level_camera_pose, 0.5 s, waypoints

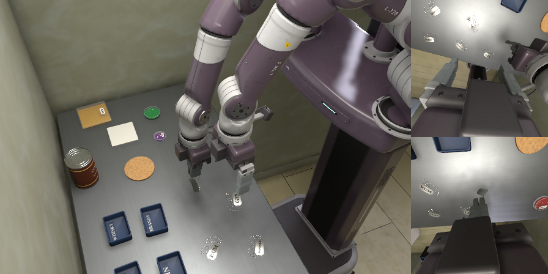R -23 836 638, -1 100 -1, -43 0 90, 2. L 62 710 539, 0 100 0, -46 0 89, 94. Camera 1764, 1 74 67, 100 -1 0
R494709409499600499457500590002 L516678385500600500454500589094

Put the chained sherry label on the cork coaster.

R494703410500600500457500590005
